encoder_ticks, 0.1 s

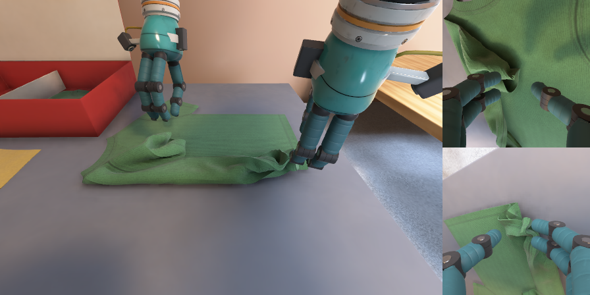R joints 123 45 -127 123 -112 46 127, 420 -122 873, 30 -2 -95, -91 29 -30, 35, tips 0 -27 146, 12 26 147, -12 26 147. L joints 105 24 -118 47 -42 82 14, 525 100 867, -34 2 -94, 90 -28 -34, 35, tips 0 27 146, 12 -26 147, -12 -26 146. Torso joints 472. Base. Head 0 38. Camera 194 0 1036, 79 0 -62, 0 -100 0
3443,2561,607,3450,777,2572,3489,35,0,-27,146,12,26,147,-12,26,147,3246,2323,707,2577,1565,2981,2204,35,0,27,146,12,-26,147,-12,-26,146,472,0,0,2048,2047,2481

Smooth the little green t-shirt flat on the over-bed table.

3436,2553,600,3483,684,2596,3503,35,0,-27,146,12,26,147,-12,26,147,3246,2317,701,2569,1577,2985,2271,36,0,27,146,12,-26,147,-12,-26,147,472,0,0,2048,2045,2481
